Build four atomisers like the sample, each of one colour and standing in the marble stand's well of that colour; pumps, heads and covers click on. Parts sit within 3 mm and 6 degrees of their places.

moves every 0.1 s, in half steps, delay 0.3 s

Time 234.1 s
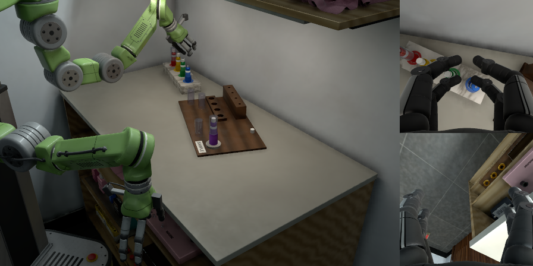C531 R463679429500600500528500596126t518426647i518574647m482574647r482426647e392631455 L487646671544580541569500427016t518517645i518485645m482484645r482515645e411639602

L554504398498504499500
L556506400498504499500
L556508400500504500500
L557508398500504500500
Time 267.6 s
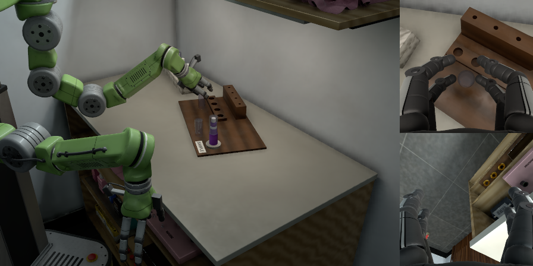C531 R463679428500600500528500596126t518426647i518574647m482574647r482426647e392631455 L501669616551573545566500425030t518522647i518476647m482476646r482523647e401658573

Lt500497499i500505498m500505498r500493497
Lt500494497i500510496m500511496r500487495
L497486500t500490496i500515494m500517494r500483494
L497466500i500511496
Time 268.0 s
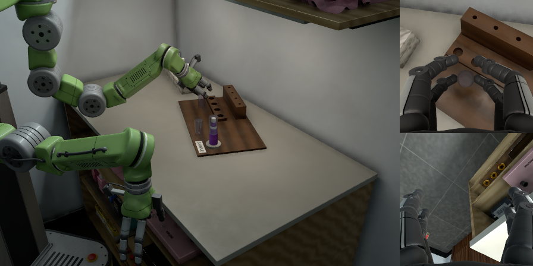C531 R463679428500600500528500596126t518426647i518574647m482574647r482426647e392631455 L501669616551573545566500425022t518519646i518480646m482478647r482520647e401658573

L492448514500498500500t500496499m500516495
L482438539500496500500t500508504i500489505m500503501r500500501
L473436562500496500500m500504501
L465442576500494500500
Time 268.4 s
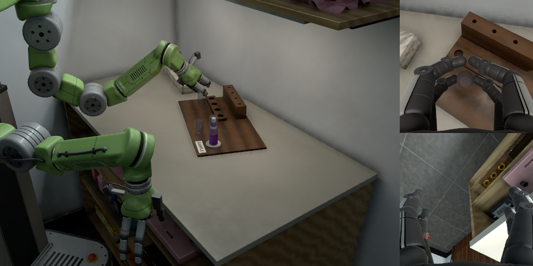C531 R463679428500600500528500596126t518426647i518574647m482574647r482426647e392631455 L500664617551573545566500425000t518509643i518494641m482479646r482518646e403656574

L463448582500494500500m500506500
L462452583500494500500m500506499
L460452585500494500500m500506498r500497499
L460456585500492500500r500496499
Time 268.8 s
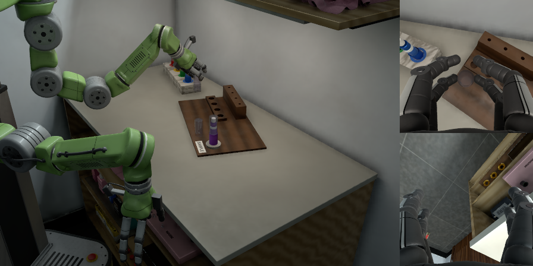C531 R463679428500600500528500596126t518426647i518574647m482574647r482426647e392631455 L495653629550573547569500427019t518518647i518482646m482479648r482521647e404652578

L460456585502492501500m500506498r500495499
L459456587502494501500m500506498r500494498
L459458587500494500500
L459460587500494500500r500493498
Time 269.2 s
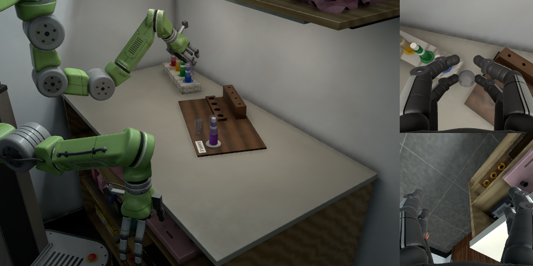C531 R463679428500600500528500596126t518426647i518574647m482574647r482426647e392631455 L488644647547574548572499430020t518518647i518482646m482480647r482522648e406648586

L459464587501492498500m500506497r500493498
L459470587501492498500r500492498
L467492570m500507497
L481520536r500491498
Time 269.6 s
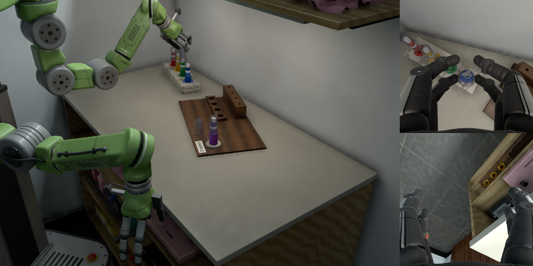C531 R463679429500600500528500596126t518426647i518574647m482574647r482426647e392631455 L480636665545574550575500433020t518518647i518482646m482480647r482521647e407642595

L493532507502498501500r500491497
Lr500490497
L498502496m500508498
Lr500490497
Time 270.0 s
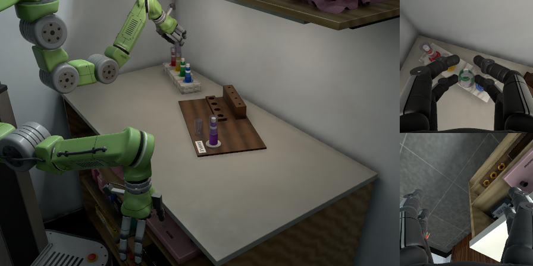C531 R463679429500600500528500596126t518426647i518574647m482574647r482426647e392631455 L475637677544574551577499436020t518518647i518482646m482480647r482521647e406639602

Lm500509498
Lr500490497
L502498504m500510497r500490497
L511498513m500511497
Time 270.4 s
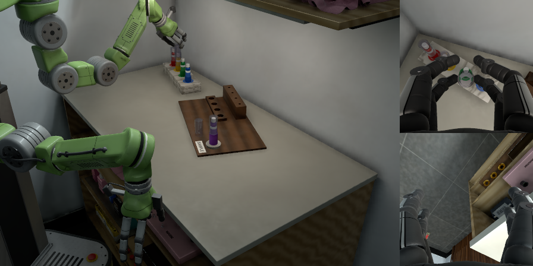C531 R463679428500600500528500596126t518426647i518574647m482574647r482426647e392631455 L475638676543573552577500436020t518518647i518482646m482479647r482520647e406641601

L516498522r500489497
L518498526
L516500522m500512496r500489496
L511502515
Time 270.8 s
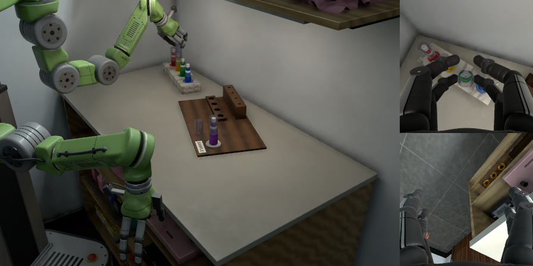C531 R463679429500600500528500596126t518426647i518574647m482574647r482426647e392631455 L476639678543574552577500436020t518518647i518482646m482479647r482520647e407641602

L505506506r500488496
L499514502m500513496
L497526498
L497540498
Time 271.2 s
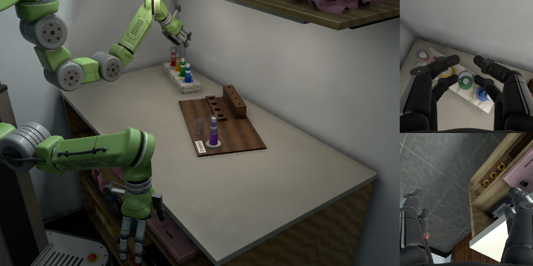C531 R464679429500600500528500596126t518426647i518574647m482574647r482426647e392631455 L480639683543574552577500436020t518518647i518482646m482479647r482520647e409638605

L498550499m500514496
L498554499m500514495r500488496
L497546498
L497530498m500515495r500487496
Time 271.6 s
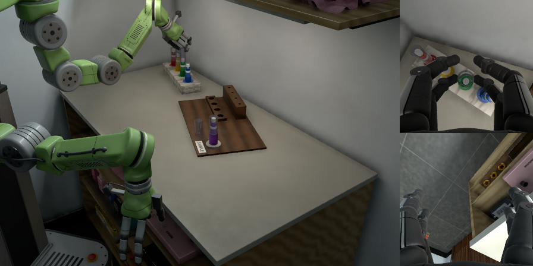C531 R463679429500600500528500596126t518426647i518574647m482574647r482426647e392631455 L480646683543574552577500436020t518518647i518482646m482480647r482520647e408641604

L497514498
hold
L498500499m500515495
Lr500486495
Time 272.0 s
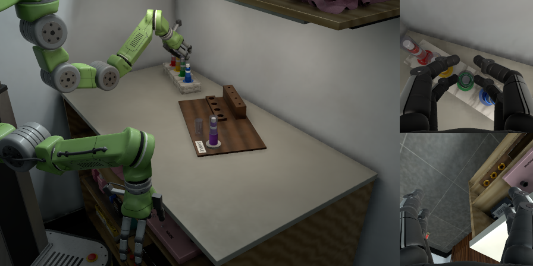C531 R463679429500600500528500596126t518426647i518574647m482574647r482426647e392631455 L480654683543573552577500436020t518518647i518482646m482480647r482520647e406646602

Lm500516495
Lt500506500i500494500m500510495r500491496
Lt500510500i500490500m500505496r500497497
Lm500503496r500498497
Lm500502497r500499497
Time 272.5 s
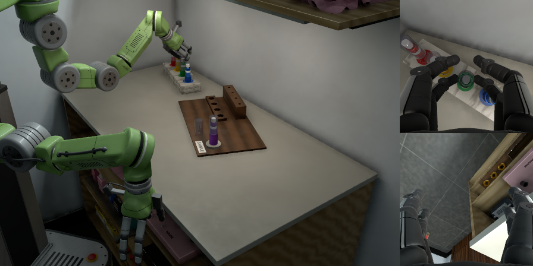C531 R463679429500600500528500596126t518426647i518574647m482574647r482426647e392631455 L480655683543573552577500436020t518518647i518482646m482480647r482520647e406647601

Lm500500499r500500498
Lm500499500r500501499
Lm500498501r500501500
Lm500497501r500502501
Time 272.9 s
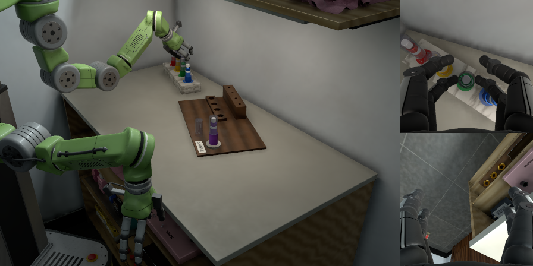C531 R463679429500600500528500596126t518426647i518574647m482574647r482426647e392631455 L480655683543574552577500436039t518528647i518473647m482480644r482522645e406647601

Lm500495502r500504502
Lm500495502r500505502
hold
Lm500497501
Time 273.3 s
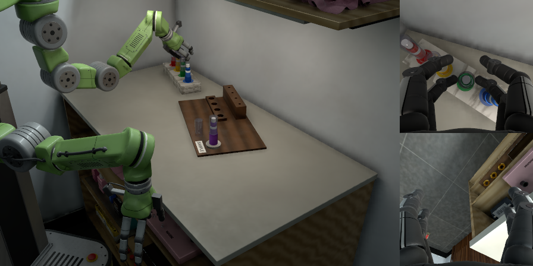C531 R463679429500600500528500596126t518426647i518574647m482574647r482426647e392631455 L480655683543573552577500436040t518528647i518472647m482478645r482523644e406647601

hold
L497496498m500499500
hold
hold
hold
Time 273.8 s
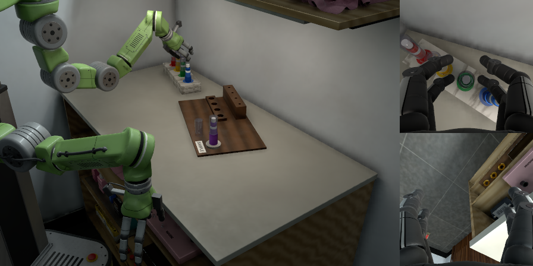C531 R463679429500600500528500596126t518426647i518574647m482574647r482426647e392631455 L480655683543573552577500436040t518528647i518472647m482472647r482528646e406647601

L497476498
L496456495
L496462495
L497484498
hold
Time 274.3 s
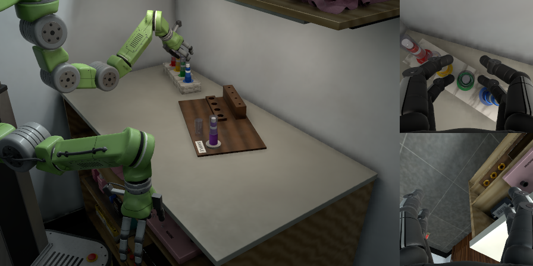C531 R463679429500600500528500596126t518426647i518574647m482574647r482426647e392631455 L480652682543573552577500436040t518528647i518472647m482472647r482528646e407645602

hold
Lm500508500r500490500
Lm500513501r500488502
Lm500513501r500487501
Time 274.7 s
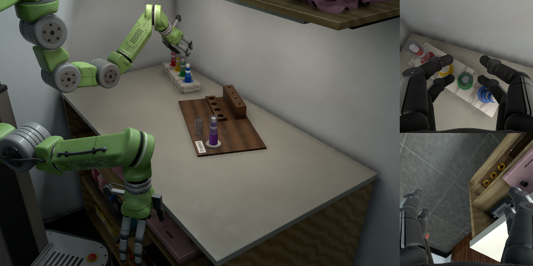C531 R463679429500600500528500596126t518426647i518574647m482574647r482426647e392631455 L480649682543573552577500436040t518528647i518472647m482472647r482528646e407644602

Lm500512500r500488500
Lm500508499
hold
hold
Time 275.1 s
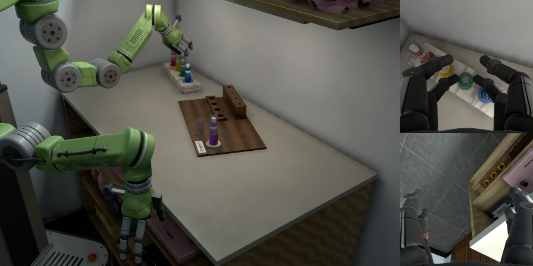C531 R463679429500600500528500596126t518426647i518574647m482574647r482426647e392631455 L480649682543573552577500436040t518528647i518472647m482482648r482518648e407644602

hold
hold
L498508499
L498518499
L498526499
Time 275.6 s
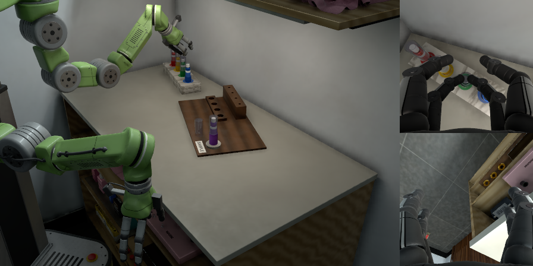C531 R463679429500600500528500596126t518426647i518574647m482574647r482426647e392631455 L480649682543573552577500436040t518528647i518472647m482490647r482510647e407644602

L497530500m500501500
L497540500
L497546500m500502500r500501500
L500546500
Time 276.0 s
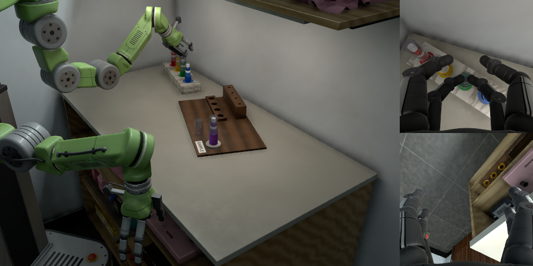C531 R463679428500600500528500596126t518426647i518574647m482574647r482426647e392631455 L480651682544573553577500436040t518528647i518472647m482490647r482510647e406645602

L502542501
L503514502m500502501r500499501
L502488504
L502482504m500499501
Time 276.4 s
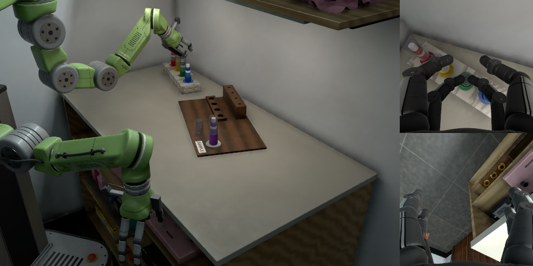C531 R463679428500600500528500596126t518426647i518574647m482574647r482426647e393631455 L479651682544571554577501436040t518528647i518472647m482491646r482511646e406646601

Lr500499500
hold
hold
hold
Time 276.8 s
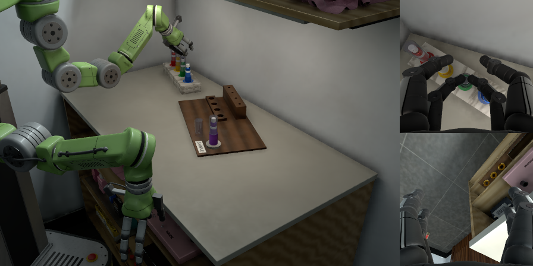C531 R464679429500600500528500596126t518426647i518574647m482574647r482426647e393631455 L480650683543574552577500436040t518528647i518472647m482491647r482510647e407644603

hold
hold
hold
L498498499
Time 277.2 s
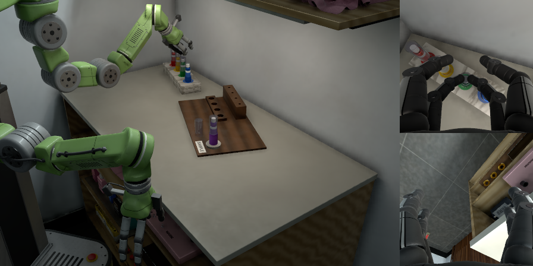C531 R463679428500600500528500596126t518426647i518574647m482574647r482426647e392631455 L480649682543573552577500436040t518528647i518472647m482490647r482510647e407644603

hold
hold
hold
L499486484t500499500i500501500m500483500r500517500
L501476464500502500500t500500499i500501500m500482500r500518500
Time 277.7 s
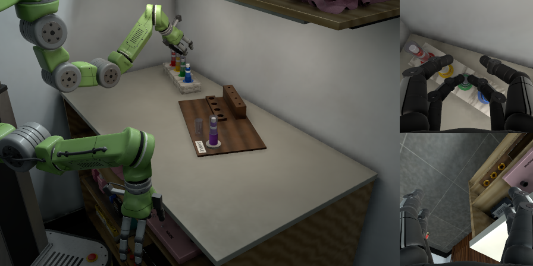C531 R463679429500600500528500596126t518426647i518574647m482574647r482426647e392631455 L480649682543573552577500436040t518528647i518472647m482490647r482510647e407644603

L508476431t500501500i500501500
L512488405500504500500t500501500i500499500m500493499
L516494390500504500500i500499500
L515500387500504500500
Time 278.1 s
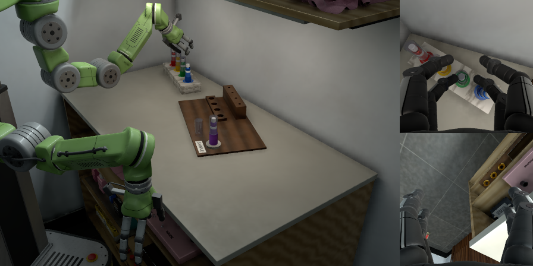C531 R463679429500600500528500596126t518426647i518574647m482574647r482426647e392631455 L480646678544573552577500436039t518528646i518472647m482476647r482523647e407644601

L515504387498504499500
L514508389498504499500
L516508390500504500500
L516508390499504502500
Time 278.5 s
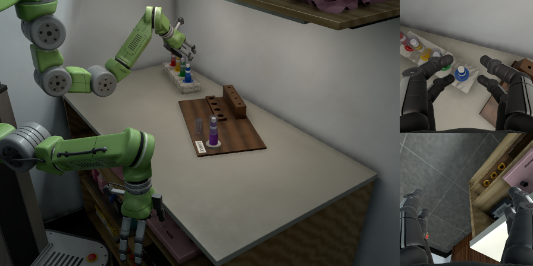C531 R463679428500600500528500596126t518426647i518574647m482574647r482426647e392631455 L484646653545573551575500433041t518528647i518472647m482472646r482527647e405648588

L516508390500506500500
L514512389
L514514389500504500500
L516512390497504500500
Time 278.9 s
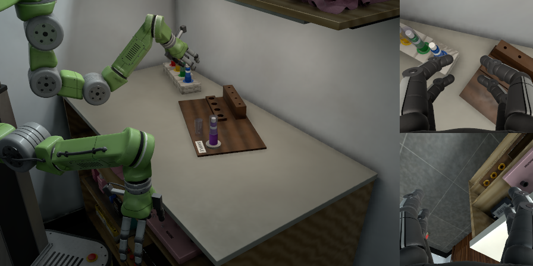C531 R463679428500600500528500596126t518426647i518574647m482574647r482426647e392631455 L487647633547573550573500432041t518528647i518472647m482472646r482528647e403650581

L516514393497504500500
L516516393500504500500
L514518392500506500500
L514518392
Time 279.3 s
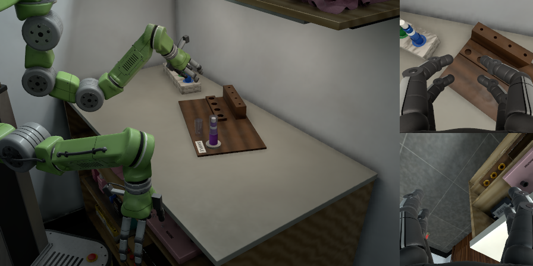C531 R463679428500600500528500596126t518426647i518574647m482574647r482426647e392631455 L491650611548573549571500430041t518528647i518472647m482472646r482528647e401652572

L514518392498504499500
L514520392498504499500
L515524395500506500500
L514530399
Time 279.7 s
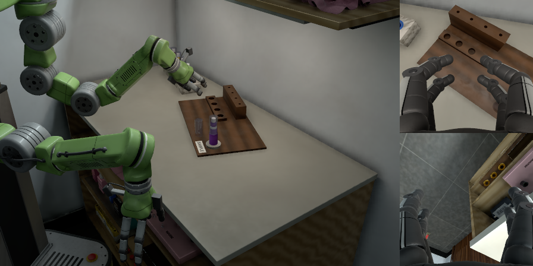C531 R463679428500600500528500596126t518426647i518574647m482574647r482426647e392631455 L494654589549573548569500428041t518528647i518472647m482472646r482528647e400653566

L510530421499504502500
L507528446
L502516474498502499500
L499506492
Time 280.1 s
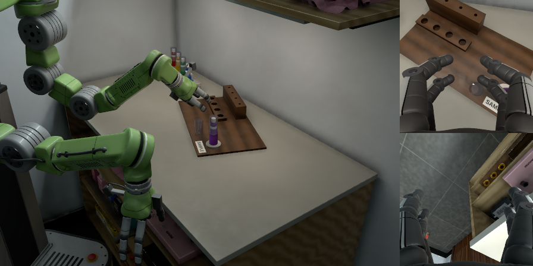C531 R463679428500600500528500596126t518426647i518574647m482574647r482426647e392631455 L497660567551573546567500426041t518528647i518472647m482472646r482528647e402653559

hold
hold
hold
hold
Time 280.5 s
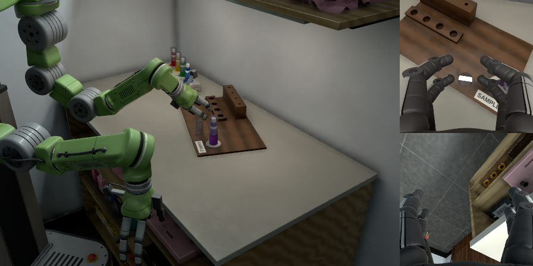C531 R463679428500600500528500596126t518426647i518574647m482574647r482426647e392631455 L498663562551573546566500425041t518528647i518472647m482472646r482528647e402654557

L499508502
L499518502
L499524502
L499522502
L497520500
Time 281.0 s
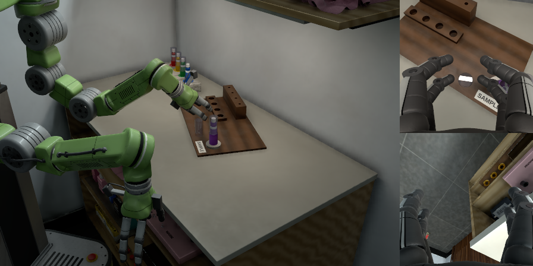C531 R463679428500600500528500596126t518426647i518574647m482574647r482426647e392631455 L498665562551573545566500425041t518528647i518472647m482472646r482528647e402654557

L497516500
L497508500
hold
hold
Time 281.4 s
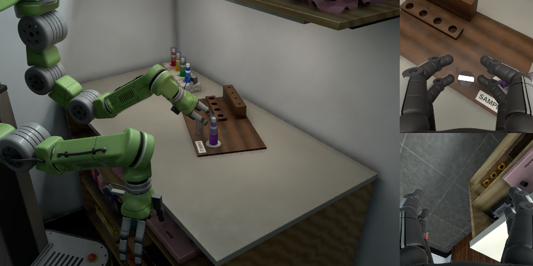C531 R463679428500600500528500596126t518426647i518574647m482574647r482426647e392631455 L498669562551573545566500425041t518528647i518472647m482472646r482528647e400656557

hold
Lt500495500i500505500m500505500r500494500
Lt500490500m500509500
Lt500495500i500505500m500504500r500494500
Lt500495500i500505500m500504500r500495500
Li500505500m500504500
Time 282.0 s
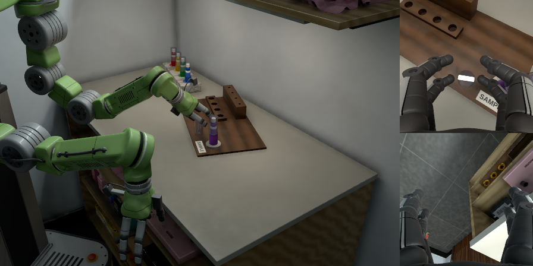C531 R463679428500600500528500596126t518426647i518574647m482574647r482426647e392631455 L498669562551573545566500425039t518527647i518472647m482473646r482527647e400656558

Lt500498500i500502500m500502500r500497499
Lt500496498i500506498m500508498r500492497
Lt500492497i500511496m500513495r500486495
L498490506t500491497i500514495m500517494r500483494
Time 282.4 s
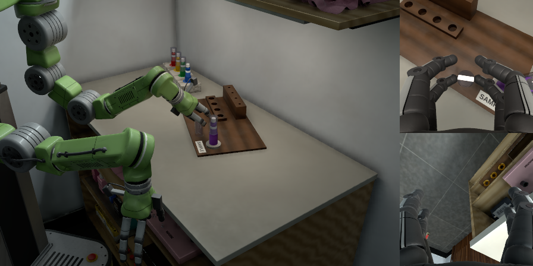C531 R463679428500600500528500596126t518426647i518574647m482574647r482426647e392631455 L498669562551573545566500425025t518520647i518479647m482478647r482521647e400656558

L495472516t500494498i500510496m500516494r500484494
L491456543t500506502i500493503m500502500r500499500
L486448574t500508503m500503500
L481448598i500490504
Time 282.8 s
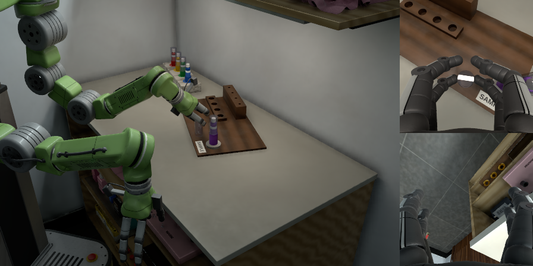C531 R463679428500600500528500596126t518426647i518574647m482574647r482426647e392631455 L498668563551573545566500425004t518511644i518491642m482479646r482519646e400656558

L478452605m500504500r500497500
L478454608m500505500
L478458608
L477460610m500506499r500495499
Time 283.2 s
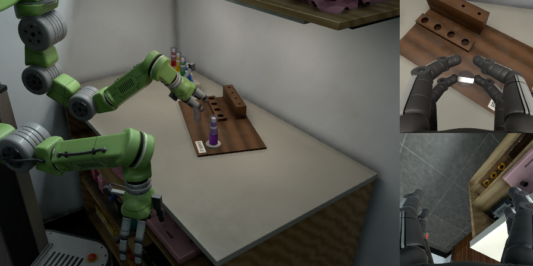C531 R463679428500600500528500596126t518426647i518574647m482574647r482426647e392631455 L496659576551573545566500425018t518518646i518483646m482479647r482521647e399654562

L477462610500500500500m500506498
L477464610r500494498
L476466611
L476466611m500506497r500493498
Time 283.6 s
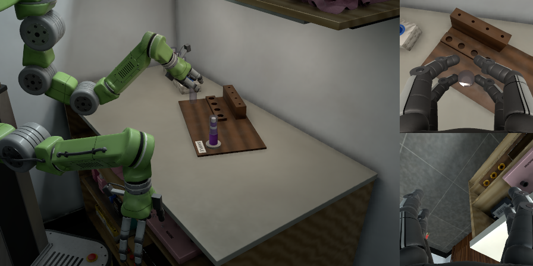C531 R463679428500600500528500596126t518426647i518574647m482574647r482426647e392631455 L491650601551573545566500425020t518518646i518482646m482480648r482521648e399652570

L476466611r500493498
L477470610m500507497r500492498
L477472610
L476476611m500508498
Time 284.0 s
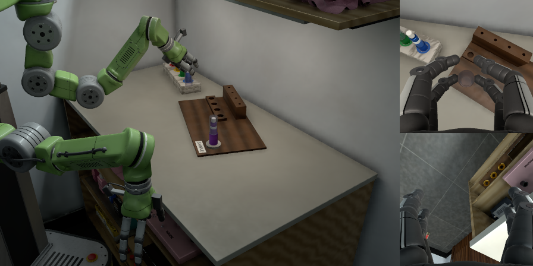C531 R463679428500600500528500596126t518426647i518574647m482574647r482426647e392631455 L487643623552573544566499425020t518518646i518482646m482480647r482521647e401649578

L475480613r500491497
L479488601
L483500574m500509498
L490506545r500491497
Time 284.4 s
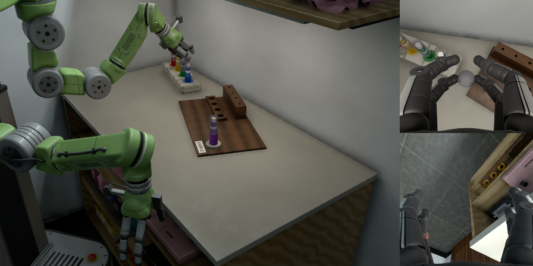C531 R463679428500600500528500596126t518426647i518574647m482574647r482426647e392631455 L483638646551573544566499425020t518518646i518482646m482480647r482521647e404644589

L494504518
Lm500510497r500490497
hold
Lm500511496
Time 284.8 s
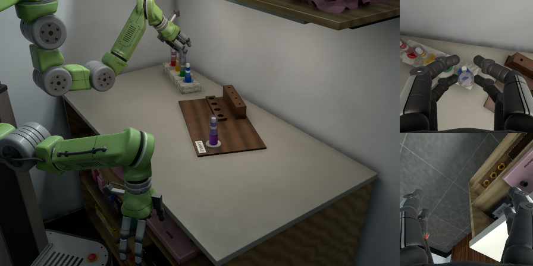C531 R463679429500600500528500596126t518426647i518574647m482574647r482426647e392631455 L480638660551574544566499425020t518518646i518482646m482479647r482520647e404643594

Lr500490497
Lm500512496r500489497
L497498498
hold
